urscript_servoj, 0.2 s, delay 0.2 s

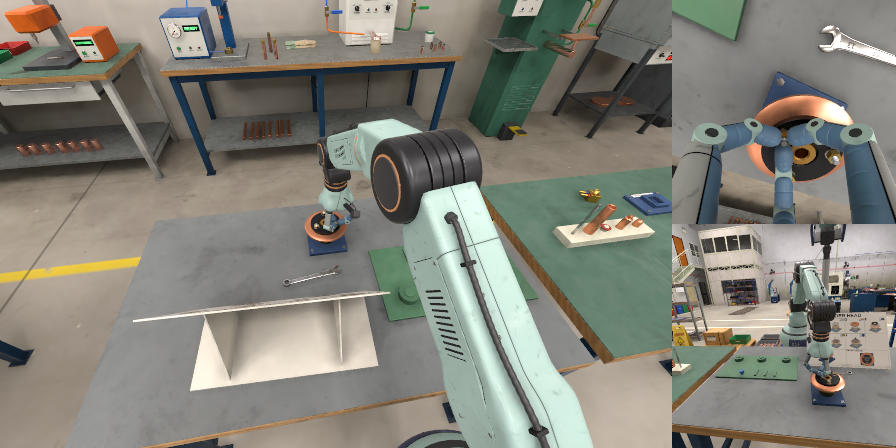R joints -8 46 70 -1 58 -74, 609 90 946, 0 0 -100, 12 99 0, 8, tips 0 -12 132, 10 6 132, -11 6 132. Torso joints 299. Base. Camera 49 195 1551, 67 -13 -73, -18 -98 0
servoj([-0.1466, 0.8007, 1.2177, -0.0228, 1.0148, -1.2883])
rq_move(241)
set_thumb([0.000, -0.012, 0.132])
set_index([0.010, 0.006, 0.132])
set_middle([-0.011, 0.006, 0.132])
set_torso([0.299])
set_base([0.000, 0.000, 0.0000])

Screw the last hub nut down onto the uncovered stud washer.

servoj([-0.1461, 0.8009, 1.2175, -0.0206, 1.0141, -0.3474])
rq_move(255)
set_thumb([0.000, -0.007, 0.129])
set_index([0.002, 0.001, 0.126])
set_middle([-0.003, 0.002, 0.127])
set_base([0.000, 0.000, -0.0001])
